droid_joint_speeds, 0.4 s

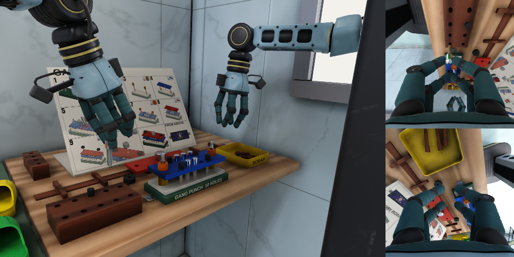R joints -2 38 -17 106 41 -85 -139, 387 -272 136, 5 12 -99, -95 31 -1, 17, tips 19 -16 131, 19 17 131, -19 17 131, -19 -16 131. L joints 39 49 -83 120 -129 60 76, 315 72 163, 3 -35 -94, 100 9 0, 7, tips 18 10 130, 19 -13 130, -19 -4 130, -19 7 130. Torso joints 908. Base. Camera -121 232 295, 77 -58 -25, -59 -80 3

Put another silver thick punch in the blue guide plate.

[-0.09, -0.03, -0.01, 0.12, 0.00, 0.04, 0.07, 0.85, 0.000, 0.000, 0.000, 0.000, 0.000, 0.000, 0.000, 0.000, 0.000, 0.000, 0.000, 0.000, 0.05, -0.82, -0.02, -0.49, -0.16, 0.25, 0.25, 1.00, 0.000, -0.002, -0.003, 0.000, 0.001, -0.003, 0.000, 0.004, -0.001, 0.000, -0.002, -0.003, -0.001, 0.000, 0.000, 0.000]
